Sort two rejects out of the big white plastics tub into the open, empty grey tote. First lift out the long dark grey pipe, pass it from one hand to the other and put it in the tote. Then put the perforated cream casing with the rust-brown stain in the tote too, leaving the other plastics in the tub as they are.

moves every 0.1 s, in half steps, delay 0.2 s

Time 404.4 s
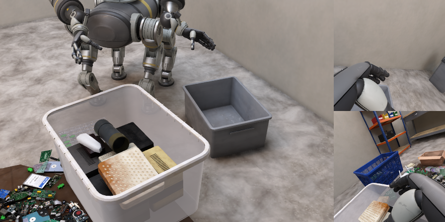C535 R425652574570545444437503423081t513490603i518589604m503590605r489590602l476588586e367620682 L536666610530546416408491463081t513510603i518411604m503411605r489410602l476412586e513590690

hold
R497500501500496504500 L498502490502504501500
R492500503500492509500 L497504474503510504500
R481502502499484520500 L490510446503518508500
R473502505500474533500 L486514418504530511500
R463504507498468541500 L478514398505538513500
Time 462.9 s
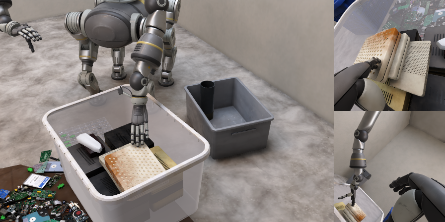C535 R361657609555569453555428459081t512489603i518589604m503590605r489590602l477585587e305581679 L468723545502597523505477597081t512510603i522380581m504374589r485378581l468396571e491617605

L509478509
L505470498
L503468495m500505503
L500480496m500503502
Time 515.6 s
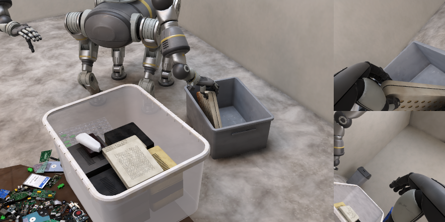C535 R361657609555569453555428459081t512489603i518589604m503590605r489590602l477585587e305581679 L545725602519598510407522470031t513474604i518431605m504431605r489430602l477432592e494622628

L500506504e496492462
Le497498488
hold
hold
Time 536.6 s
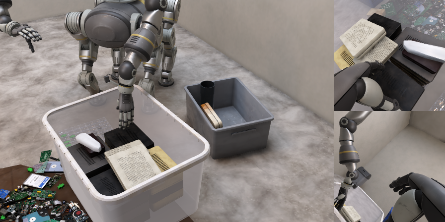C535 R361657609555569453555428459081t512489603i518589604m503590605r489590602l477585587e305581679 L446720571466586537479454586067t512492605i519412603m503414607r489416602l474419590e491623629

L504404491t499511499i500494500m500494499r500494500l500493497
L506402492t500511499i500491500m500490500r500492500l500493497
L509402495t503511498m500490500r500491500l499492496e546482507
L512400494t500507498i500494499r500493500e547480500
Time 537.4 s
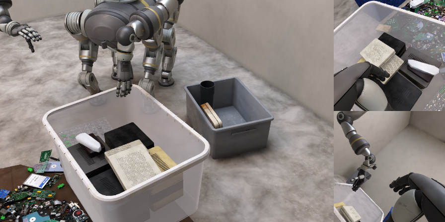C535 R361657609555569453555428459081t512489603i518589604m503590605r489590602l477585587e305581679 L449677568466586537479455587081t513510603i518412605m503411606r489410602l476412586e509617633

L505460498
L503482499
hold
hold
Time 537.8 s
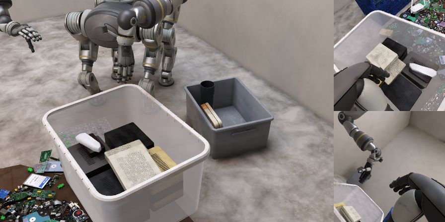C535 R361657609555569453555428459081t512489603i518589604m503590605r489590602l477585587e305581679 L451667567466586537479454587081t512510603i518412605m503411606r489410602l476412586e512615633

hold
hold
hold
hold
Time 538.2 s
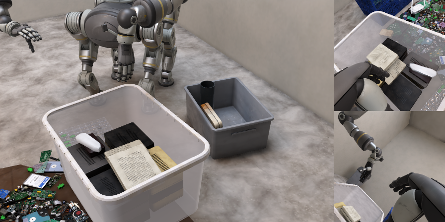C535 R361657609555569453555428459081t512489603i518589604m503590605r489590602l477585587e305581679 L451667567466586537479454586081t512510603i518412605m503411606r489410602l476412586e512615633

hold
hold
hold
hold
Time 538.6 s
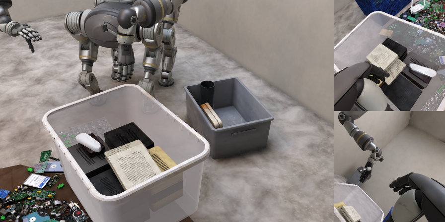C535 R361657609555569453555428459081t512489603i518589604m503590605r489590602l477585587e305581679 L451667567466586537479454586081t512510603i518412605m503411606r489410602l476412586e512615633

done
